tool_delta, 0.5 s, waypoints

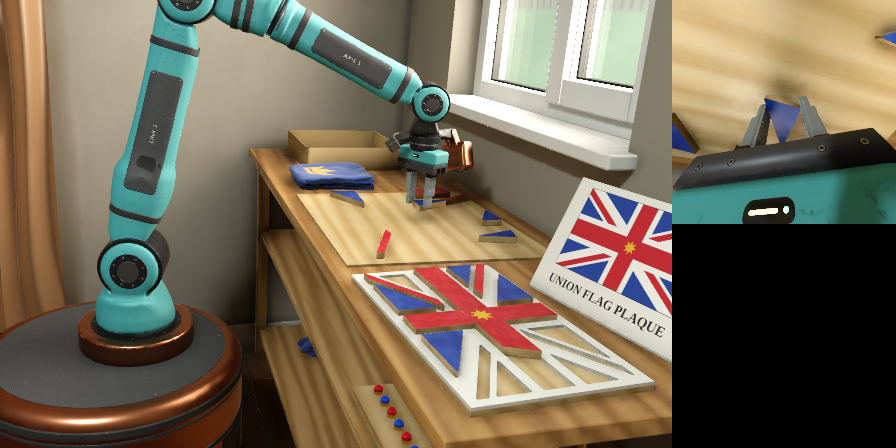R 210 404 1501, 0 100 0, -65 0 76, 41. Camera 1202, 2 30 95, 100 -5 0

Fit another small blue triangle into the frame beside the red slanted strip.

R644390477500500570490
